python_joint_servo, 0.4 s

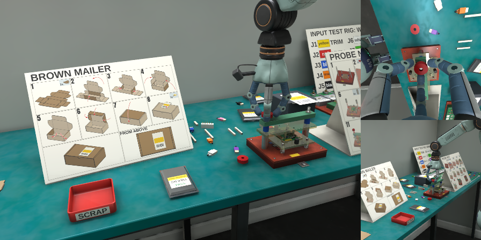R joints -11 3 114 -3 53 47, 379 74 132, 0 0 -100, 82 -57 0, 34, tips 0 -25 147, 22 12 146, -22 13 146. Torso joints 163. Base. Camera -232 486 424, 89 -24 -39, -28 -96 -5
arm.servo_j([-0.194, 0.049, 1.985, -0.047, 0.917, 0.825])
arm.gripper.move(0.034)
arm.move_thumb(0.000, -0.025, 0.147)
arm.move_index(0.022, 0.012, 0.146)
arm.move_middle(-0.022, 0.013, 0.146)
torso.move(0.163)
base.move(0.000, 0.000, 0.000)

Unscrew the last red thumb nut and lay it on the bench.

arm.servo_j([-0.194, 0.050, 1.984, -0.045, 0.918, 1.787])
